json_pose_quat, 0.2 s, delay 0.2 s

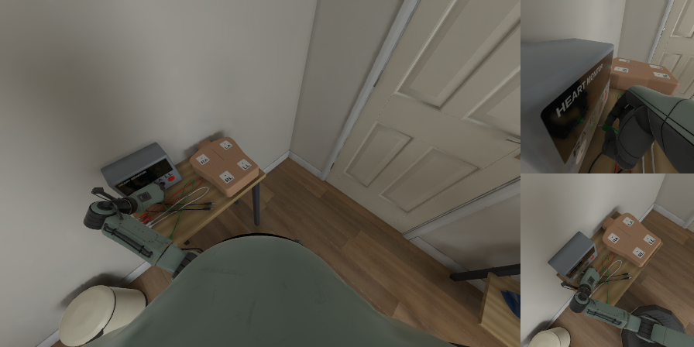R 515 474 44, 37 30 -88, 64 -77 0, 0, tips 16 44 127, 25 66 131, 8 55 75, -14 52 67. Base. Camera 104 -2 749, 60 -2 -80, -3 -100 0
{"arm": {"position": [0.515, 0.474, 0.044], "rotation": [0.082, -0.911, -0.331, -0.233], "gripper": 0.000, "thumb": [0.016, 0.044, 0.127], "index": [0.025, 0.066, 0.131], "middle": [0.008, 0.055, 0.075], "ring": [-0.014, 0.052, 0.067]}, "base": [0.000, 0.000, 0.000]}

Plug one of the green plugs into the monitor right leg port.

{"arm": {"position": [0.506, 0.467, 0.044], "rotation": [0.082, -0.911, -0.331, -0.232], "thumb": [0.026, 0.056, 0.122], "index": [0.028, 0.055, 0.124], "middle": [0.008, 0.055, 0.074], "ring": [-0.014, 0.052, 0.066]}}
